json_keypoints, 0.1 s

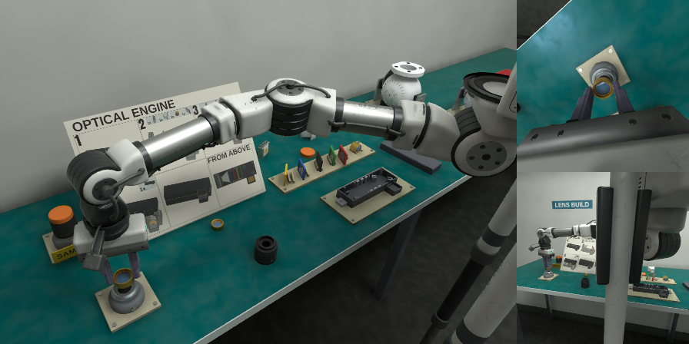R 691 490 84, -1 0 -100, 61 79 0, 36. Base. Camera 259 722 657, 43 -67 -60, -82 -57 5
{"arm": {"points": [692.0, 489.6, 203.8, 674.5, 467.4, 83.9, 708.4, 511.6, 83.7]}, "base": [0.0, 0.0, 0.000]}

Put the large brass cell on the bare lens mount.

{"arm": {"points": [692.4, 489.4, 201.6, 676.6, 469.2, 81.6, 707.7, 509.8, 81.6]}, "base": [-0.1, -0.2, 0.000]}
